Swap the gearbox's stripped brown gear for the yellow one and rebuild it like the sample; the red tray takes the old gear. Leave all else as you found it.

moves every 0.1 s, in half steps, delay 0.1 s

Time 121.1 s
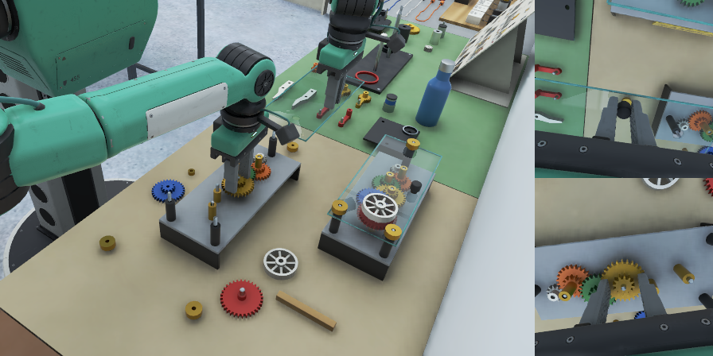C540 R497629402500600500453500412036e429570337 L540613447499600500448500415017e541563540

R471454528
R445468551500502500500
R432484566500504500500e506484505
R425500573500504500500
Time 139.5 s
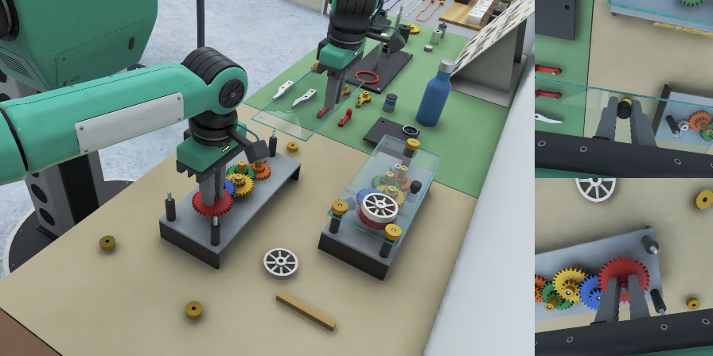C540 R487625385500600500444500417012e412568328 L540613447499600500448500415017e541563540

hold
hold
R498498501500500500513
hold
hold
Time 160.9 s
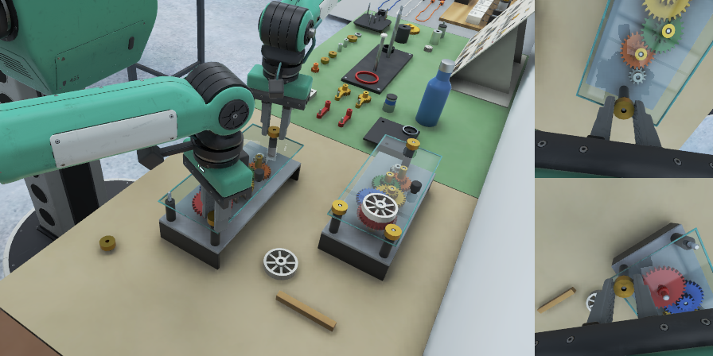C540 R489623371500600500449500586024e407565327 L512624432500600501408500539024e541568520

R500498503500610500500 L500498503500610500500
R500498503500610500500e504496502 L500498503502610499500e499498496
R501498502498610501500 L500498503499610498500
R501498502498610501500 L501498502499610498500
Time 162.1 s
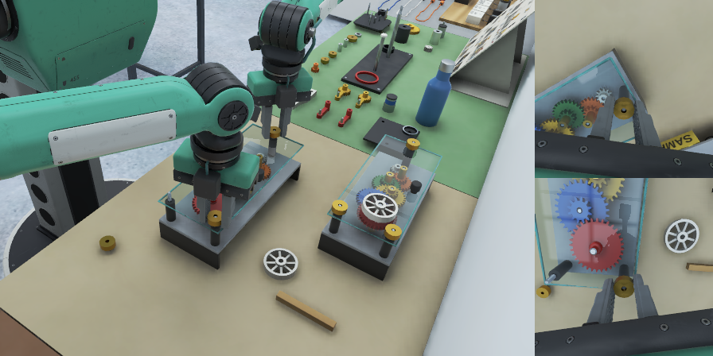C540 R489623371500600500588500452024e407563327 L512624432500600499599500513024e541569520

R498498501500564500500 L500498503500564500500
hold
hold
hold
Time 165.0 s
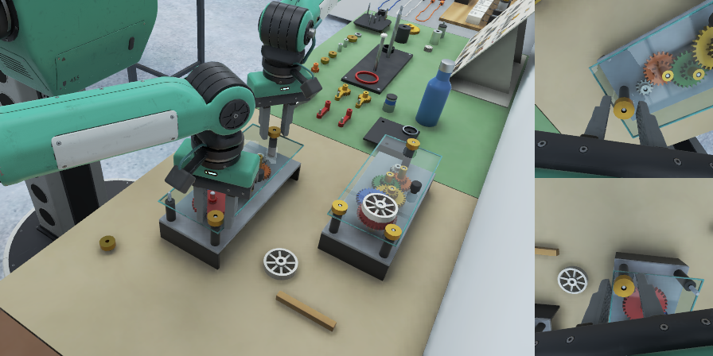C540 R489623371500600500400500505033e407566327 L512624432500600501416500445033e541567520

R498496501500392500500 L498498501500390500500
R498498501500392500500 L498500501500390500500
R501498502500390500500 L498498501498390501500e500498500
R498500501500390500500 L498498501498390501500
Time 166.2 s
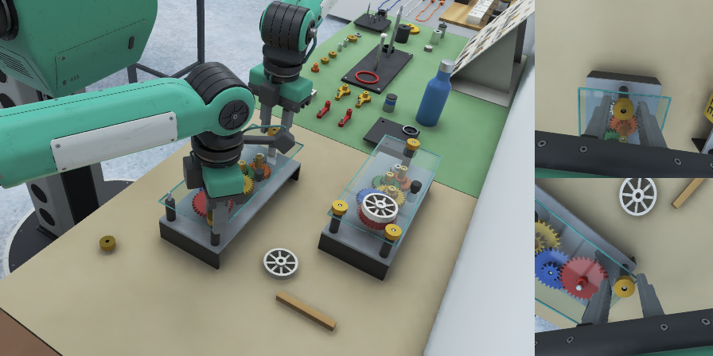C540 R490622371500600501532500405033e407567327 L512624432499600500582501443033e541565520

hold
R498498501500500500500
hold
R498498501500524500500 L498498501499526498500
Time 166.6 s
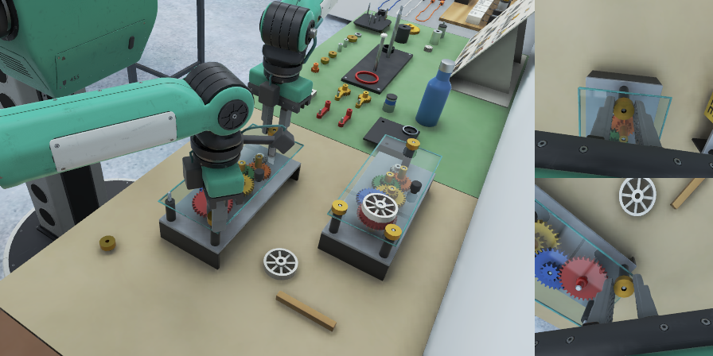C540 R490622371501600500532500405024e407567327 L512624432499600500582501443024e541565520

R498498501500570500500 L498498501499570498500
R498498501500600500500 L498498501500600500500
R497498502500608500500e504494502 L498498501500608500500e499502496
R497498502498610501500 L498498501500610500500
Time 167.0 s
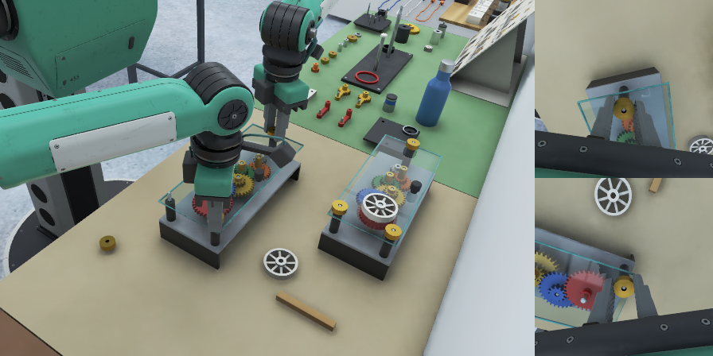C540 R490622371501600500488500401024e407568326 L512624432499600500549500413024e541567520

R497498502498610501500 L498498501500610500500
R498498504500610500500 L500498503500610500500e499502496
R498498504500610500500 L500498503499610498500
R498498504498610501500 L500498503499610498500
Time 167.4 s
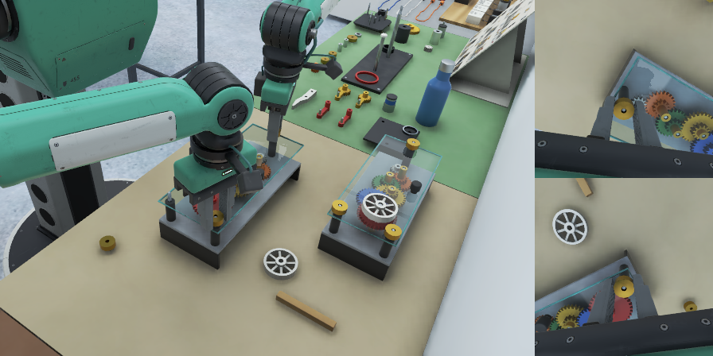C540 R489623371501600500413500451024e407567327 L512624432499600500459500409024e541567520

R498498504498610501500e507494503 L500498503500610500500
R498498504500610500500 L500498503502610499500
R500498503500610500500 L500498503502610499500e500502497
R500498503500610500500 L500498503502610499500
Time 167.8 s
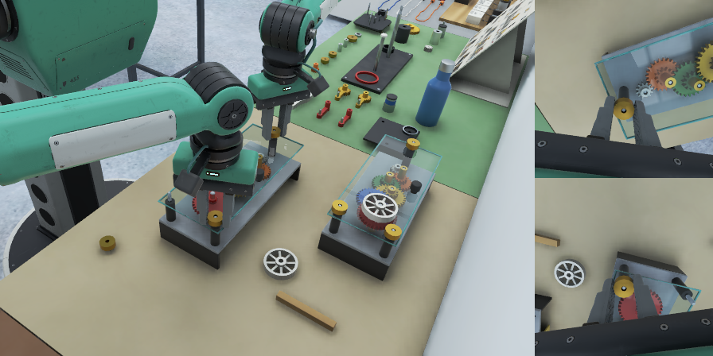C540 R489623371500600499405501531024e407566327 L512624432499600501405500469024e541568520

R500498503500610500500 L500498503500610497500e499500496
R500498503500610500500 L500498503500610497500
R500498503500610500500e508492504 L500498503500610497500
R500498503501610502500 L500498503499610498500e499496498
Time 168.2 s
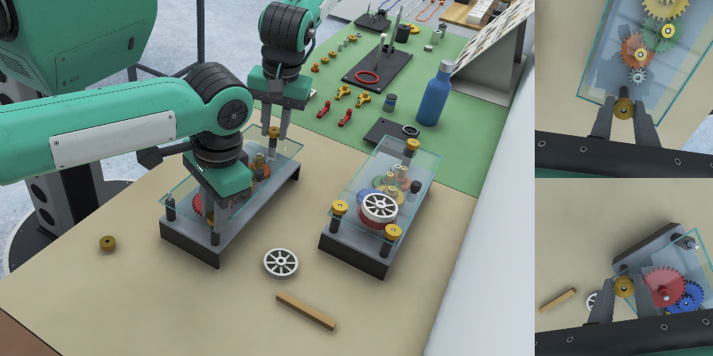C540 R489623371500600500450500587024e407566327 L512624432500600501408500540024e541568520

R501498502501610502500 L500498503499610498500
R501498502498610501500 L500498503500610497500
R501498502498610501500 L501498502500610497500
R501498502498610501500 L501498502500610500500e500498500
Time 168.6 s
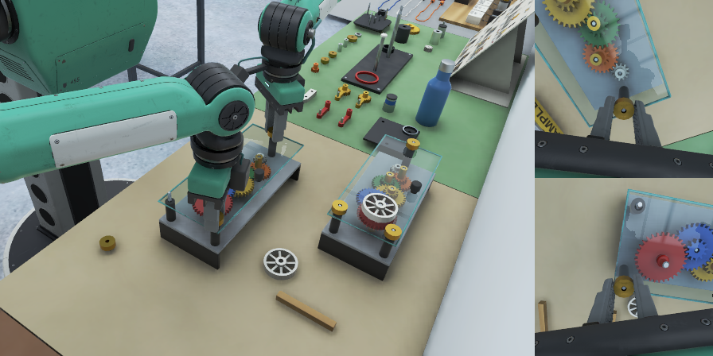C540 R489623371499600500540500592024e407565327 L512624432501600500478500598024e541569520

R501498502498610501500 L501498502500610500500
R501498502498610501500 L501498502499610498500
R501498502498610501500e504492502 L501498502499610498500
R500498500498610501500 L501498502499610498500
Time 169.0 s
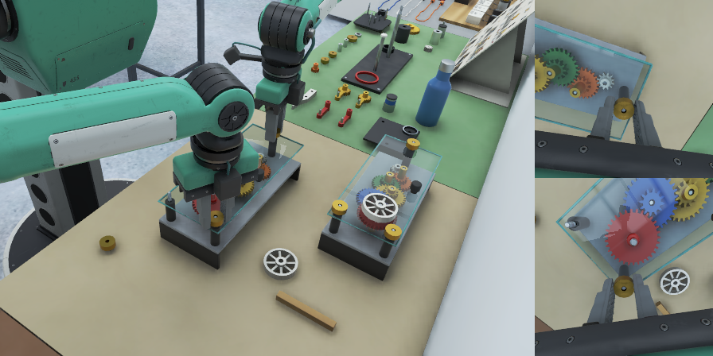C540 R489623371500600501595500532024e407564327 L512624432500600500558500582024e541569520

R500498500498610501500 L501498502500610500500e500498500
R500498500498610501500 L500498500500610500500
R498498501498610501500 L500498500499610498500
R498498501500584503500 L500498500499584498500
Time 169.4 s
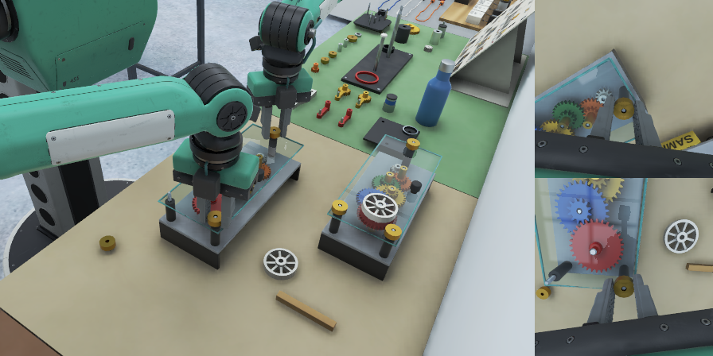C540 R489623371501600501592499461024e407563327 L512624432499600500597501523024e541569520

R498498501500540503500 L500498500499540498500
hold
hold
hold
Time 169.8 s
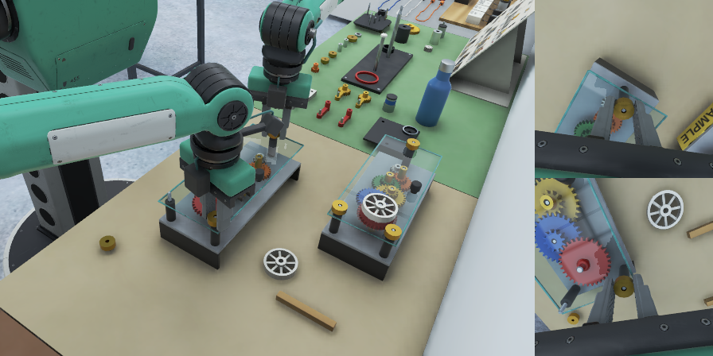C540 R490623371501600501571500429024e407563327 L512624432499600499599501484024e541570520

hold
hold
R497500500
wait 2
R497500500500502500510 L500498500499500498510
R497500500500502500509 L500498500499500498509
L498498501
L497498502500498500500
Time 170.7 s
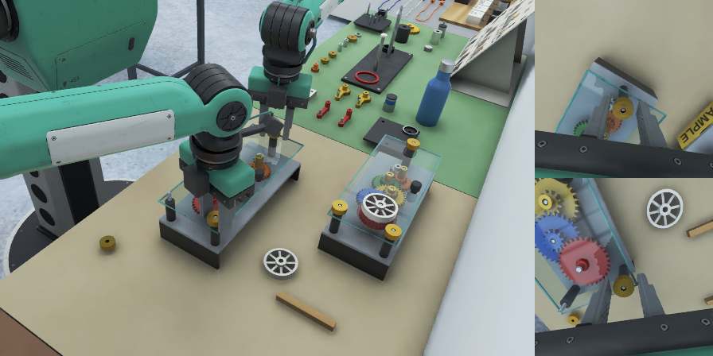C540 R489623371501600501570500429033e406563327 L512624432500600499599500484033e541570520

R498496501500474500500 L500498503500474500500
R498496501500430500500 L500498503500430500500e500494500
R498498501500400500500e507500503 L498498501500400500500
R500500503500392500500 L498498501500392500500
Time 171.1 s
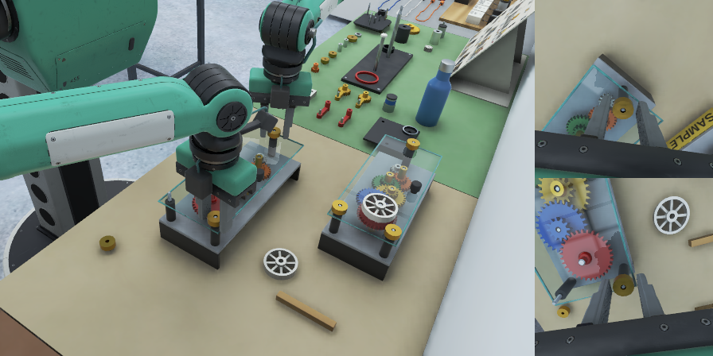C540 R489623371500600501585500448033e406563327 L512624432500600499600500509033e541569520

R500498503500390500500 L498500501500390500500
R498498501500390500500 L498500501498390501500e500498500
R498498501500390500500 L498498501498390501500
R497498502502390499500e503504500 L500496503500390500500
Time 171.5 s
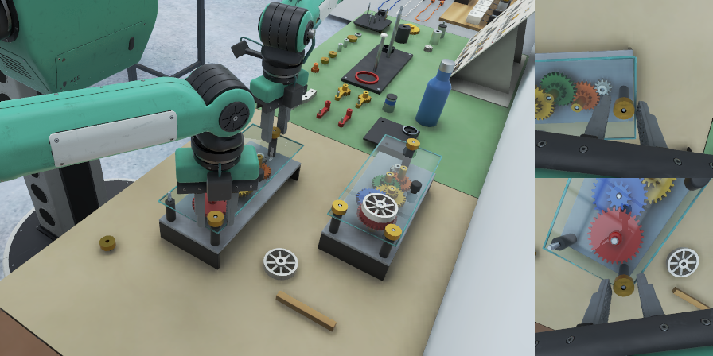C540 R489623371500600500596500528033e407564327 L512624432500600499561500579033e541569520

R497498502502390499500 L500498503500390500500
R498498501500390500500 L498500501500390500500
R500500503500390500500 L498500501500390500500
R501498502502392499500e503500500 L498498501500390500500e498496494
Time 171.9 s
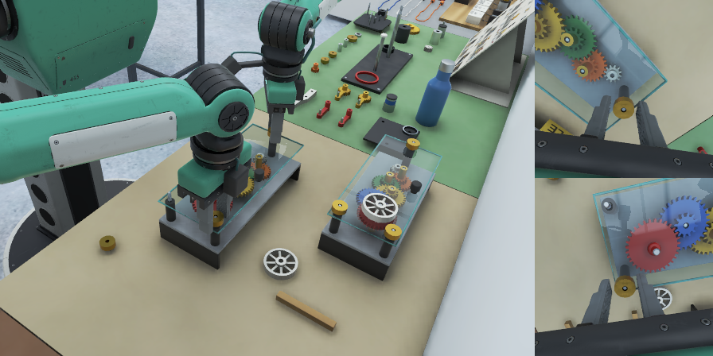C540 R489623371499600500535500594033e407565327 L512624432501600500472500596033e541569520

R498498501502392499500 L500498503500390500500
R498496501502390499500 L500498503500390500500
R498498501500390500500 L498498501498390501500e500500500
R498500501499390498500 L498498501498390501500
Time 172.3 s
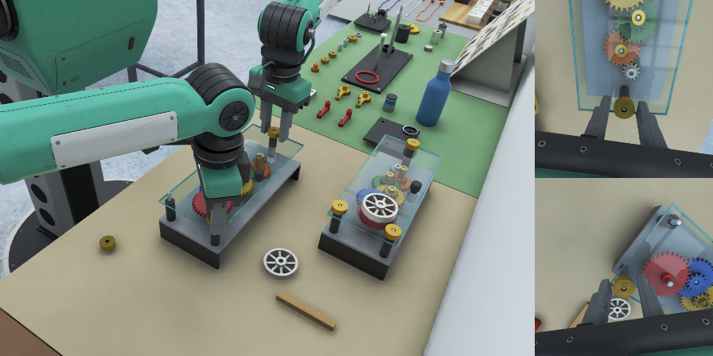C540 R489623371499600500454500589033e407566327 L512624432501600501410500544033e541568520

R498498501502390499500e500498500 L498498501500390500500
R498498501502390499500 L498498501500390500500
R501498502500390500500 L498498501498390501500e500500500
R500498503500390500500 L500500503498390501500
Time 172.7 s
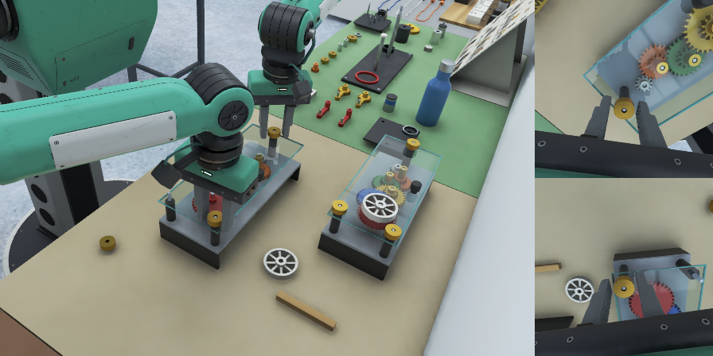C540 R489623371500600500403500526033e407566327 L512624432500600501407500463033e541568520

R500498503500390500500 L500500503500390500500e500496500
R498500501500390500500 L498498501500390500500
R498498501502390499500 L497496500498390501500
R498496501502392499500e500498500 L498498501498390501500e499496498
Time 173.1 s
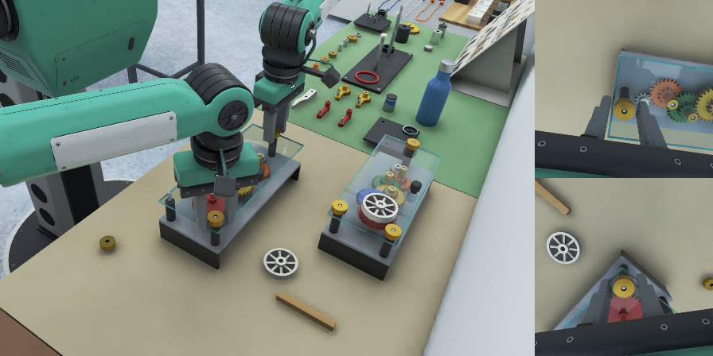C540 R489623371500600499411500455033e407567327 L512624432500600501455500411033e541567520

R498498501500392500500 L500498503500390500500
R498498501500390500500 L500498503500392500500
R500498503500390500500 L498498501498392501500
R500498503500390500500 L498498501498390501500e499494498
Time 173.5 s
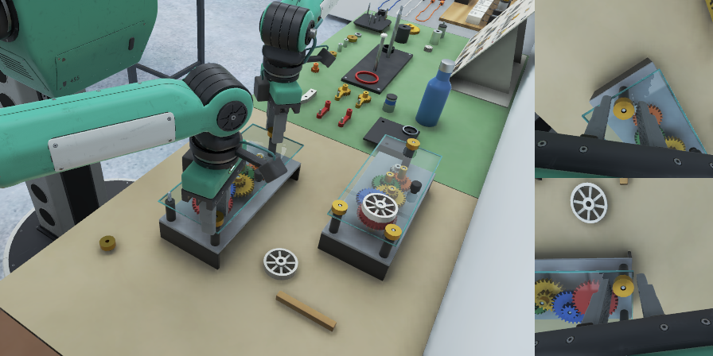C540 R489623371501600500473500404033e407567326 L512624432499600500536500407033e541566520

R498498501500414500500 L498498501500414500500
R498498501500460500500 L498498501500458500500
R498498501500490500500
hold
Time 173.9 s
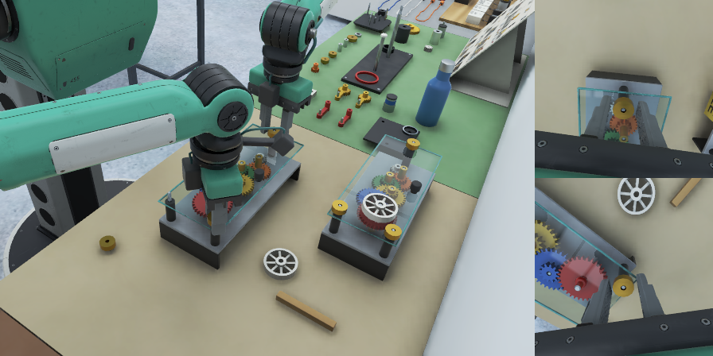C540 R489623371500600501532500405033e407568326 L512624432499600500582501443033e541565520

R498498501499500498467 L500498503499502498467
hold
L498498501500500500500
hold
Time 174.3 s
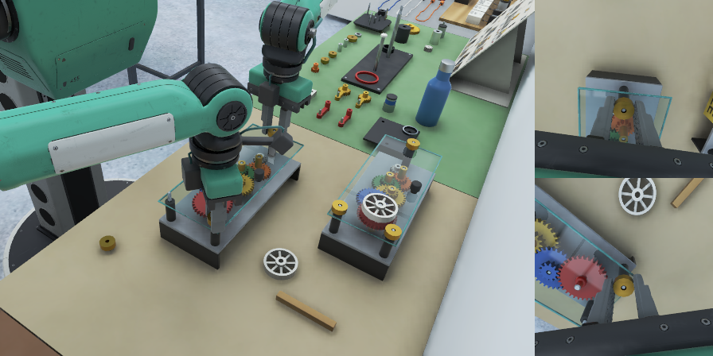C540 R489623371501600500532500405024e407568326 L512624432499600499582500443025e541565520

R498498501500526500500 L498498501500524500500
R498498501500570500500e504492502 L498498501500570500500
R498498501500600500500 L498498501502600499500
R500498500498608501500 L498498501502608499500
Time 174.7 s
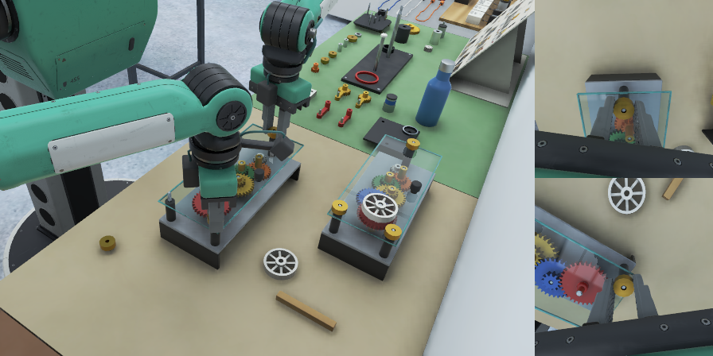C540 R489623371501600500498500400024e406567326 L512624432499600500558500419025e541567520

R500498500498610501500 L498498501500610500500e500504497
R500498500500610500500 L500498503500610500500
R500498500500610500500 L500498503500610500500
R500498500498610501500 L500500503500610500500e500500500
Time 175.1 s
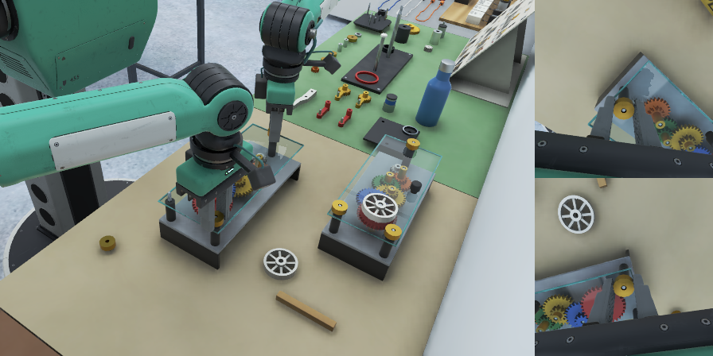C540 R489623371500600500432500426024e407566327 L512624432499600500490500401025e541567520

R499498498498610501500 L500498503502610499500
R499498498498610501500 L500498503502610499500
R497498500498610501500e504490502 L500498503502610499500
R497498500498610501500 L500498503500610497500
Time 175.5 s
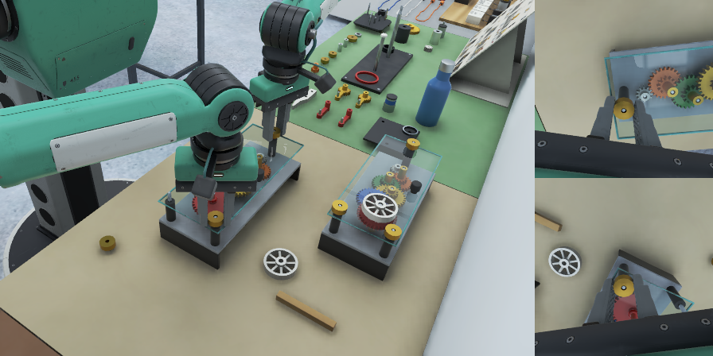C540 R489623371500600500400500500024e407567327 L512624432499600501419500441025e541568520

R497498500498610501500 L500498503500610497500e499498496
R497498500497610502500 L500500503500610497500
R497498500497610502500 L500500503500610497500
R497498500498612501500 L500498503500610497500
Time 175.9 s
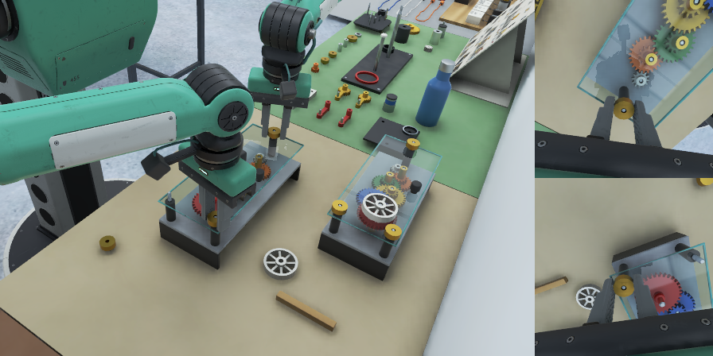C540 R489623371500600500433500574024e407565327 L512624432500600500402500520025e541568520

R497498500498612501500 L500498503500610497500e500496500
R497498500498610501500e504494502 L500498503500610497500
R496498501498610501500 L501500502500610497500
R496498501498610501500 L501500502499610498500
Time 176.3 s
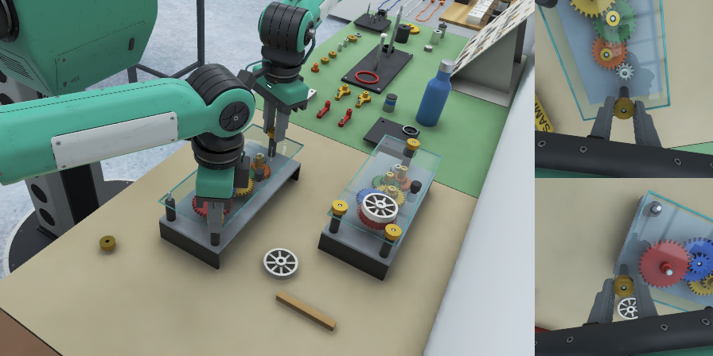C540 R489623371500600500521500598024e407565327 L512624432500600500458500591025e541568520

R497498502498610501500 L501498502499610498500
R497498502498610501500 L501498502499610498500e500502500
R497498502500610503500 L501498502499610498500
R497498502500610503500 L501498502499610498500
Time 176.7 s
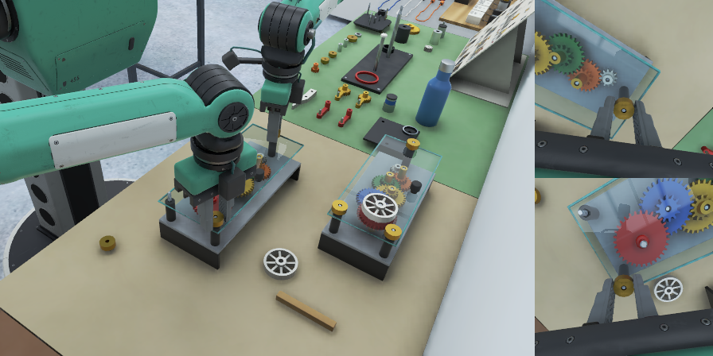C540 R489623371500600501586500550024e407564327 L512624432500600500539500592025e541569520

R497498502498610501500e504502502 L501498502499610498500e500500500
R497498502498610501500e504496502 L500500500499610498500
R498498501500610503500 L500500500499608498500
R498498501500608503500 L500498500499610498500
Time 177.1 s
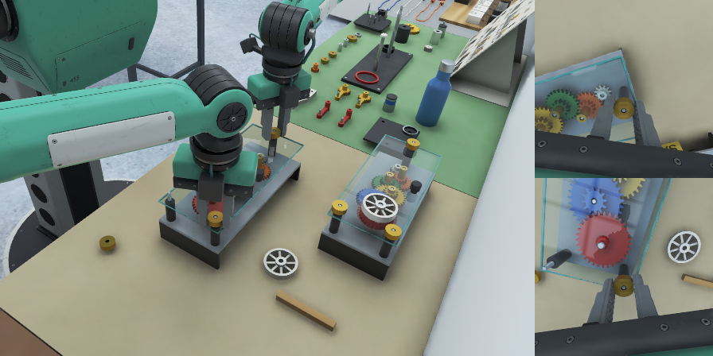C540 R489623371501600500598499480024e407564327 L512624432500600500590500543025e541569520

R498498501500584503500e504492502 L500498500499586498500
R498498501500542500500 L498498501499540498500
L498498501499510498500
hold
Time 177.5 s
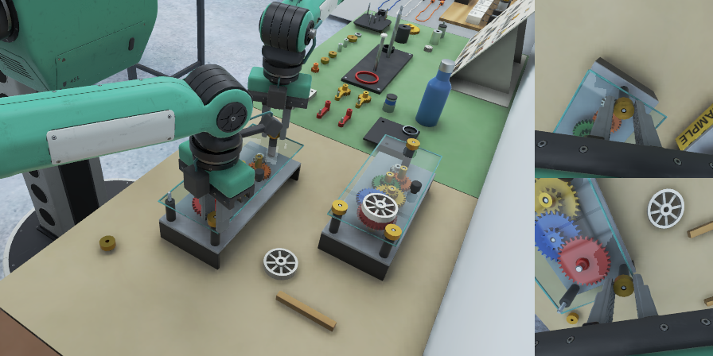C540 R489623371501600500570500428024e407562327 L512624432499600500599501485025e541570520

hold
R498498501500500500510 L498498501500500500510
R498498501500500500509 L498498501500500500509
hold
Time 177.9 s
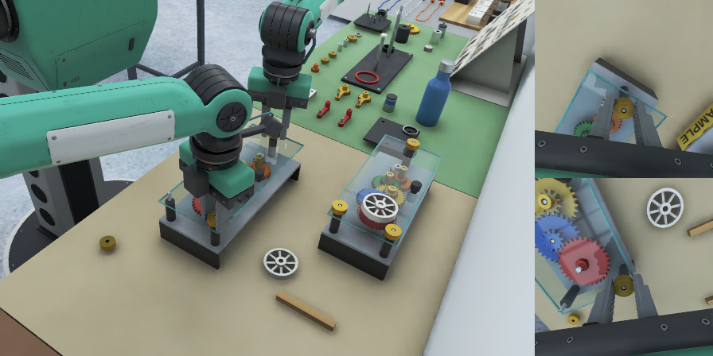C540 R489623371501600500570500428034e407562327 L512624432499600500599501485035e541570520

hold
R500498503500476500500 L501500502499476498500e500494500
R500498503500432500500 L501500502499434498500
R498498501500404500500 L498498501500404500500
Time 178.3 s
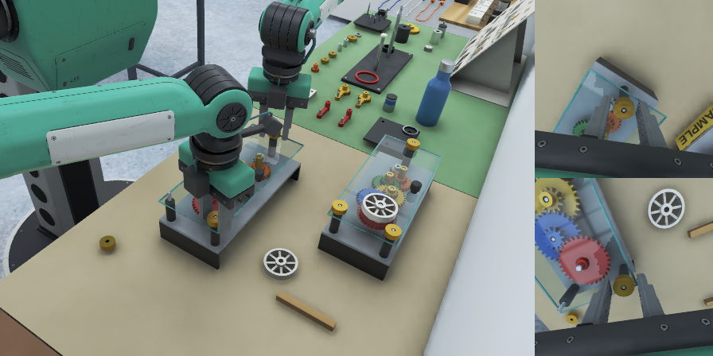C540 R489623371500600501575500434033e407562327 L512624432500600499600500492034e541569520

R498498501500396500500 L497498502498396501500e500500500
R498498501500394500500 L498498501498394501500
R500498503500394500500 L500498503500394500500
R500498503502394499500 L498500501500394500500e499496496
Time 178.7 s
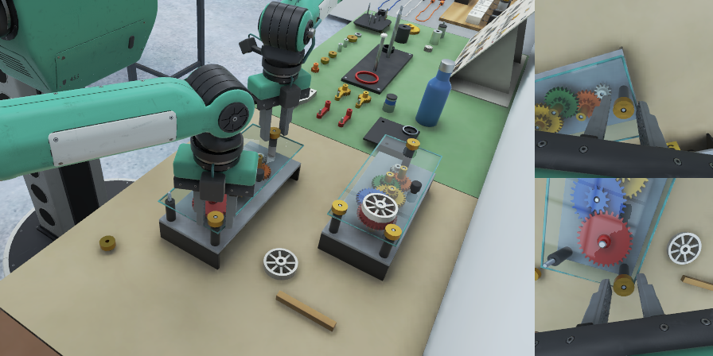C540 R489623371500600500600500503033e407563327 L512624432500600499578500562034e541569520

R498498501502394499500e504502502 L498498501500394500500
R497498500500394500500 L498496501500396500500
R498496501500394500500 L500496503500396500500
R500500503500394500500 L500500503498394501500
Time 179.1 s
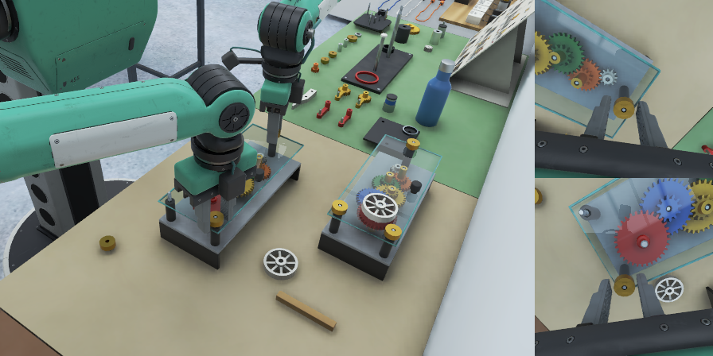C540 R489623371499600500559500581033e407564327 L512624432501600500500500600034e541568520

R500498503502394499500 L500500500498394501500
R498498501502394499500e500502500 L498500501500394500500e500494497
R497498500502394499500 L498498501500394500500
R498498501500394500500 L498496501500396500500
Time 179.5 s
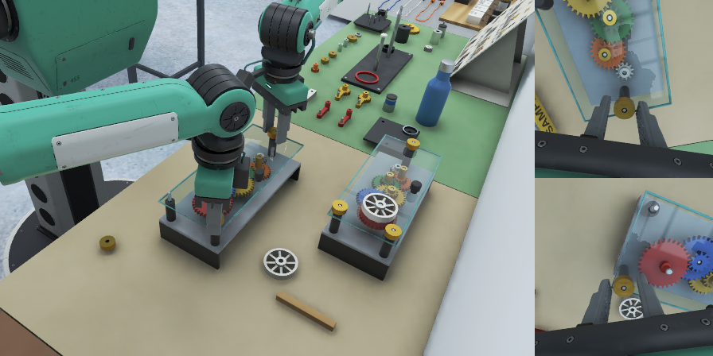C540 R489623371499600500483500599033e407565327 L512624432501600500428500569034e541568520

R500498503500394500500 L500498503500396500500
R500498503502394499500e503502500 L500500503498394501500e500500503
R498498501502394499500 L498500501498394501500
R498498501500394500500 L497498502500396500500
